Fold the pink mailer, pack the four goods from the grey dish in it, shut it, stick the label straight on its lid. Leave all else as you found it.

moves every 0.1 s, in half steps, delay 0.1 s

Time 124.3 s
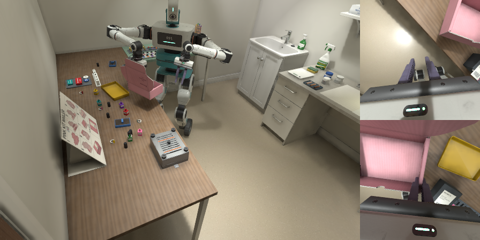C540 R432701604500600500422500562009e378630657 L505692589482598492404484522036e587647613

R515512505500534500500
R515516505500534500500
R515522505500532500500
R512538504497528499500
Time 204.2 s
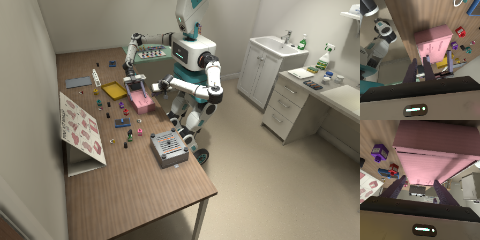C540 R434720570537563432588499547094e417652686 L462706566462575554412489453020e554653494

hold
hold
hold
R493496509507500508500 L501492480497502499500
R485472517513500512500 L503484460493504498507
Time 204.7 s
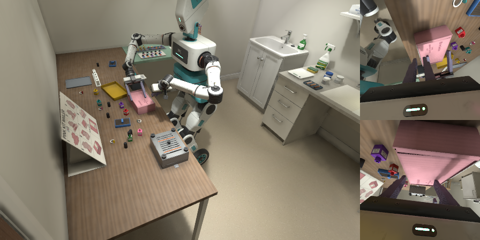C540 R434720570537563432588498547094e417652686 L462706566462575554412489453020e554653494

R478442520517498515500e499420498 L507476437486504497500
R472430526518498519500 L510468423481506497500
R462438528515496526500 L510466416480506499500
R456452530509492533500 L511468418482506498500
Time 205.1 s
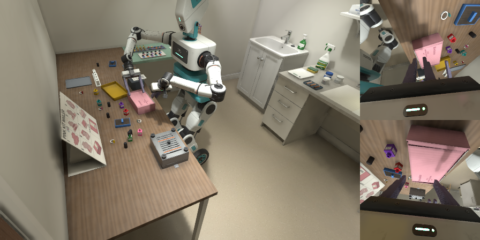C540 R429709575531574440588502547094e417637687 L464701553465581548410486458026e557649493

R452460530505490535500 L508474434486504497500
R451470528503490533500 L505482453488504498500
R456474524501492534500 L501492476
R461476522499494535494 L502498493497500499500
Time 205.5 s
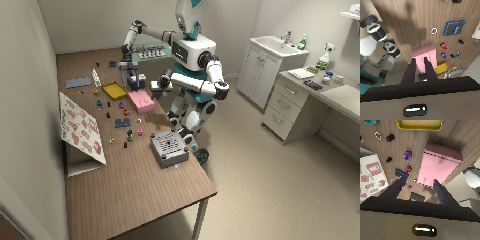C540 R419700581514582445582522553094e419628691 L466695539468586540409483463027e560646493

R467480520497494536500
R472484516494494535485e516478524
R475486514492496535500e517482526 L498502501
R477486513491496536484
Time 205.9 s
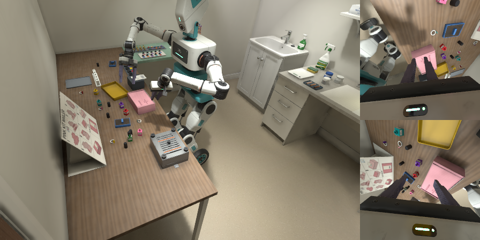C540 R411696586495582442570544556086e423623697 L466695538468586539409483463027e560646493

R480488510488496535500
R484492509487496533492
R486492508488496535500
R484492509488498535493
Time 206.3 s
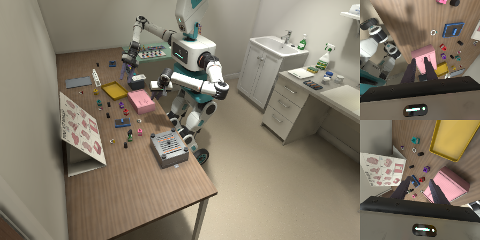C540 R407693588476572435554565553062e425624704 L466695538468586539409483463027e560646493

R486492508488498530500
R488492507490498528500
R493494503494498517500
hold
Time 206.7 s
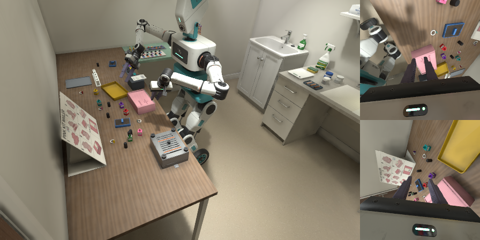C540 R404691590462559429536581547055e426631710 L466695538468586539409483463027e560646493

hold
R498500501
B499500499
B494500491
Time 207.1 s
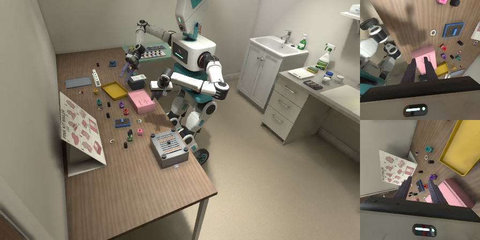C540 R404691590461557428534582547055e426632711 L466695538468586539409483463027e560646493

B484500477
B473501461
R502498506 L501498504 B464502448
B457502438
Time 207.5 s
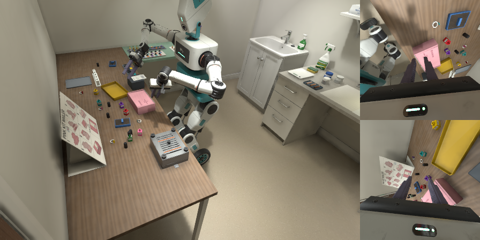C540 R408691605455557432538582544055e438632721 L465695548472586542406483471027e556646495

L501500502 B454503433
L501498502 B454503433
B456503436
B462502444
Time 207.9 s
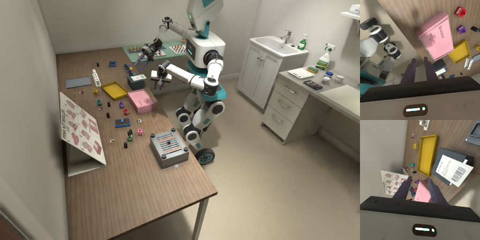C540 R425691641442557442545582535055e476632747 L469695573481586547402483491027e547646502

B470501456
B480501470
R497502497 L499502496 B491501486
R496502495
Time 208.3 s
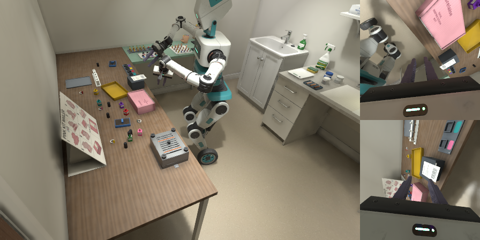C540 R438691660435557450549582529055e505632761 L473694587486586548402483503027e541646508

R497502497
hold
hold
hold
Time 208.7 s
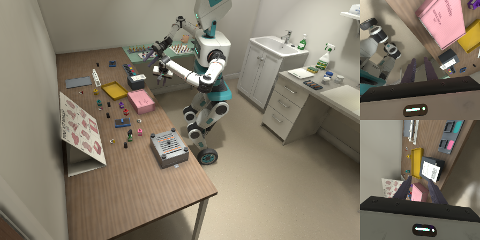C540 R437691659435557450549582529055e506632761 L473695586486586549402483503027e541646508

hold
R501518504
R505538507e504536509
R504558509
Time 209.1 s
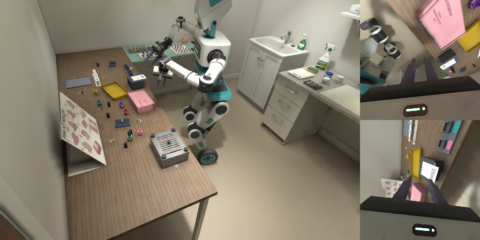C540 R437694659435557450549582530055e506633761 L473695586486586549402483503027e541646508

R504570509
R500560504e496546501
R497542499
R497522499500502500500
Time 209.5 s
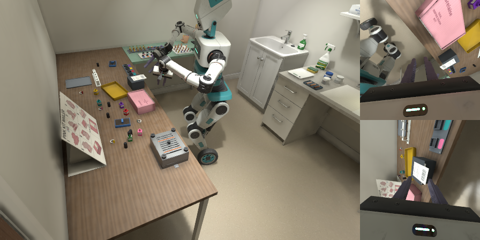C540 R438707661435557450549582529055e506644762 L473694586486586549402483503027e541647508

R499506498
hold
R500500500
R497502499
R491508493
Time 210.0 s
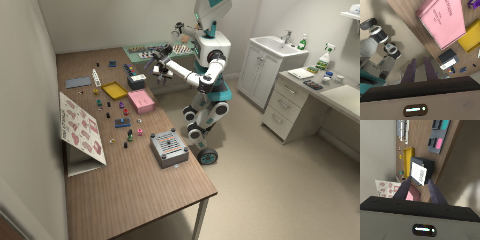C540 R437709661435557450550582529055e505646761 L473695586486586549402483503027e541647508

R482516488
R476520484
R477520481
R478518483e483520483
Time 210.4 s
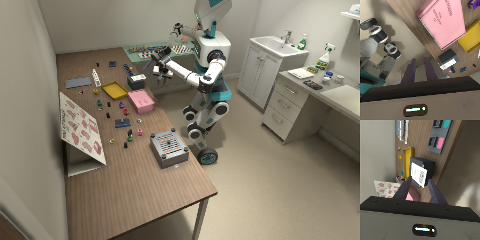C540 R434712658435557450550582529055e501647758 L473695586486586549401483503027e541647508

R480516487e489524487
R488512492e493514492
hold
hold
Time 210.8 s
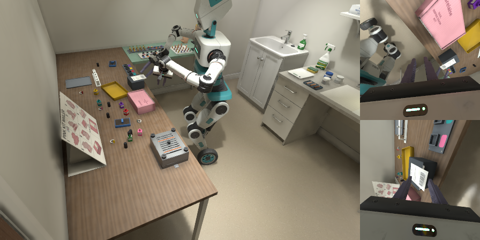C540 R430715655435557450550582529055e498651755 L473695587486586549402483503027e541646508

R501498502500500500460
R500500500500500500460
R500500500500500500460
hold
R500500500500500500460
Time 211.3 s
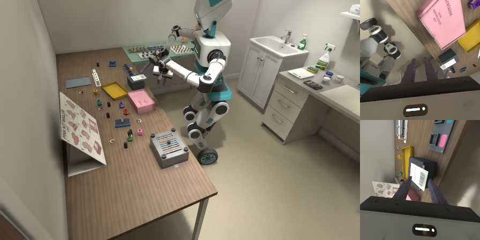C540 R430715655435557450550582529048e498651755 L473695586486586549402483503027e541646508

R500500500498500501473
hold
R500500500500500500500
R500500500
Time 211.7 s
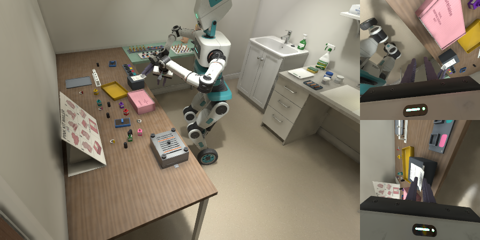C540 R430715655435557450550582528015e499651755 L473695586486586549402483503027e541646508

hold
hold
hold
R501488502
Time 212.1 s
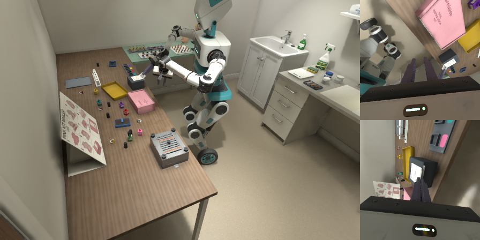C540 R430715655435557450549582529000e498651755 L473695586486586549402483503027e541646508

R501474502
R501464502
R500456500
R499446498
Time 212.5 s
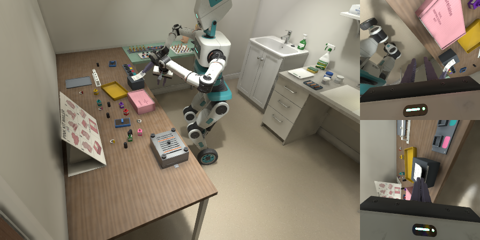C540 R430709655435557450550582529000e499649756 L473695587486586549402483503027e541646508

R499442498e504462505 Le498500501
R500446500
R500454500
R500474500
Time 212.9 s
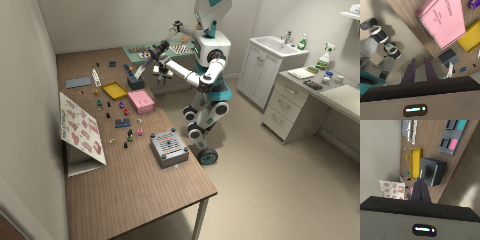C540 R430697655435557450550582529000e500641757 L473695586486586549401483503027e541646508

hold
hold
hold
hold
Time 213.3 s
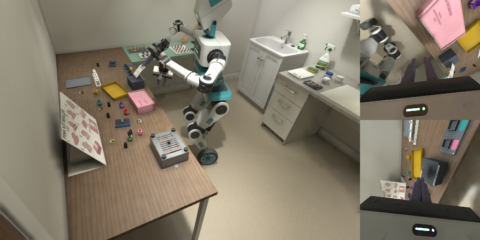C540 R430695655435557450550582529000e500640757 L473695586486586549402483503027e541646508

R497498499
hold
hold
hold
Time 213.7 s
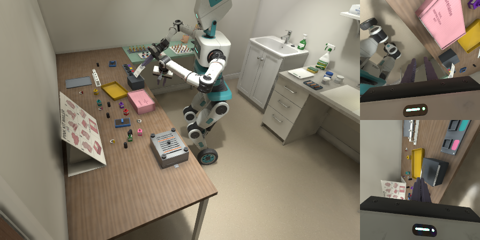C540 R430695655435557450550582529000e500640757 L473695586486586549402483503027e541646508

R503502475 L484506481504492499500
R506502446 L465514460507482497500
R509504421e445500438 L450522445512474493500
R512502405 L441524437514468492500e508510499
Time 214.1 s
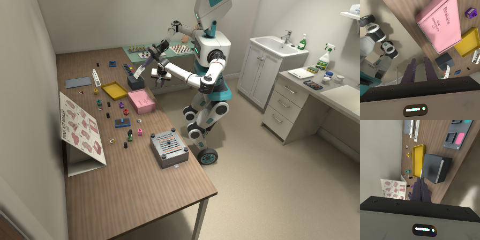C540 R431695647435557450550582529000e496640753 L468697581484585551401485493027e543647508

R512502396e437506411 L437524433514466492500
R514502393e443518406 L436524431513466495500
R512508396e452514407 L436530431512466493500
R512502396e460508400 L437524433513466495500
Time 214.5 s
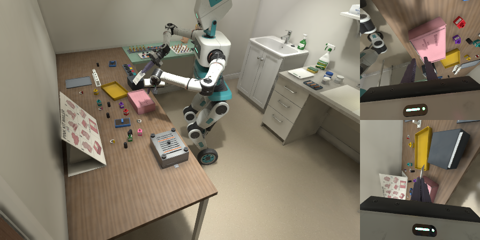C540 R434696624435557450550582529000e483642734 L454702566475580555406493467027e543650508

R514502395e468510397 L450520445511472496500
R514502395500498500500e476510397 L461516457509478496500
R513502398e485508396 L478508477
R513504402e493508402
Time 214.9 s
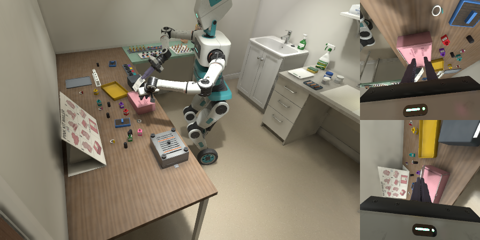C540 R437697601435557450550582529000e476643711 L444706554468576556414500450027e541652509

R511500418
R509500441
R503500471
R501500491
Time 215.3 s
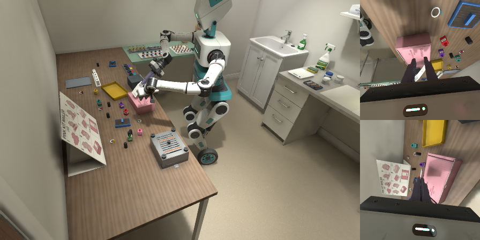C540 R439697585435557450550582529000e475645693 L444706554467576556414500449027e541653509

hold
L500500500
R501504502
R500518500
